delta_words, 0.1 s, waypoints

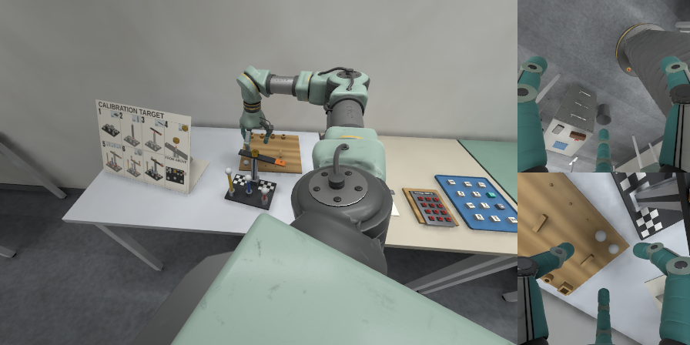R -21 505 610, 0 100 0, -98 0 -20, 83, tips 0 -50 147, 43 25 147, -43 25 147. L -429 216 -140, 0 100 0, 52 0 86, 142, tips 0 82 147, 71 -41 147, -71 -41 147. Base. Head -59 48. Camera 646, 0 75 66, 100 0 0

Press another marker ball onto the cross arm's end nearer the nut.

R right 7 down 43 ccw 1 open 1t500501500i500500500m500500500 L left 1 B500500500
